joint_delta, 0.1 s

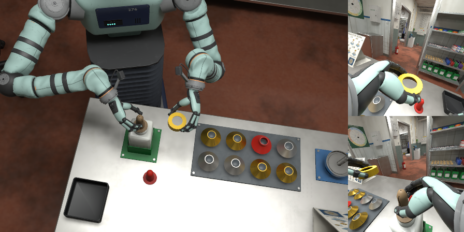R joints 68 50 -55 127 51 -74 143, 487 11 1019, 14 78 -61, 99 -17 1, 34, tips 13 16 104, 18 62 105, 4 62 105. L joints 43 23 -2 128 63 -112 119, 537 131 1077, 38 -73 -57, -89 -46 0, 53, tips 14 -6 105, 17 -71 105, 3 -72 105. Torso joints 223. Camera 1024 -19 2186, -41 12 -90, 15 99 5

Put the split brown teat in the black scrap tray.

R500500500500500500500492t500503500i500495500m500495500 L500500500500500500500485t500474496i500517498m501510499
